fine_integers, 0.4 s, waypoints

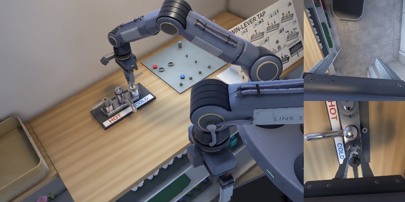R 448 -574 125, 0 -1 -100, 25 -97 1, 29. L 427 127 382, 0 0 -100, 0 100 0, 110. Base. Camera 591 428 974, -15 -69 -71, -93 35 -14
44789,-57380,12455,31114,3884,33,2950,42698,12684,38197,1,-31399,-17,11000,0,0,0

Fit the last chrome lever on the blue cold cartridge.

44665,-57451,12117,31116,3878,27,1960,42722,12685,38187,1,-31409,-10,11000,-3,-1,-3
